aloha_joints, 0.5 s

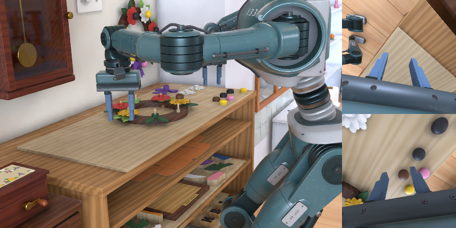R joints 60 115 -83 121 -90 66 -102, 231 -506 81, 1 0 -100, -94 -33 0, 46. L joints 90 42 -90 98 -90 90 -32, 477 181 145, 0 0 -100, 100 2 0, 46. Torso joints 334. Base. Camera 235 1350 492, 9 -96 -28, -100 -8 -4
[1.578, 0.730, -1.568, 1.716, -1.563, 1.575, -0.566, 0.41, 1.050, 2.006, -1.441, 2.112, -1.566, 1.159, -1.785, 0.42, 0.334, 0.000, 0.000, 0.000]

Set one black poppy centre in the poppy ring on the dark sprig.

[1.579, 0.730, -1.567, 1.715, -1.562, 1.576, -0.566, 0.41, 1.049, 2.135, -1.624, 1.892, -1.449, 1.011, -2.189, 0.42, 0.333, 0.000, 0.000, 0.000]
